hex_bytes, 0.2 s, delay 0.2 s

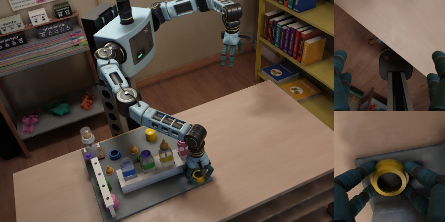R 3 1081 865, 0 100 0, -97 0 -23, 36, tips 19 -26 130, 19 27 131, -19 27 131, -19 -26 131. L 205 854 1359, 0 100 0, -46 0 -89, 112, tips 19 66 131, 19 -66 131, -19 -66 131, -19 66 131. Base. Camera 1107, -7 64 76, 99 11 0

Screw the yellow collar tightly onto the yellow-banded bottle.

7F5806663802802485CEA800800800800800800800800800800800800800800800800800800000800800800800800800800800800800800800800800800
